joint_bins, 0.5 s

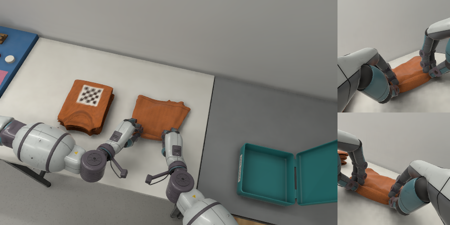R joints -47 93 65 128 7 -30 97, 705 -355 30, 48 25 -84, 87 -4 49, 0, tips 22 53 151, 30 69 154, 6 66 152. L joints 119 15 -99 114 9 -79 108, 713 -240 30, 44 -33 -83, -86 9 -50, 0, tips 23 -50 152, 29 -70 155, 6 -68 154. Torso joints 274. Base. Camera 311 -360 986, 48 1 -88, 15 -99 7

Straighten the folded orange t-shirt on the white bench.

129 135 127 119 128 130 131 0 128 128 128 128 128 128 128 128 128 128 128 129 119 129 136 125 0 128 128 128 128 128 128 128 128 128 127 128 128 128
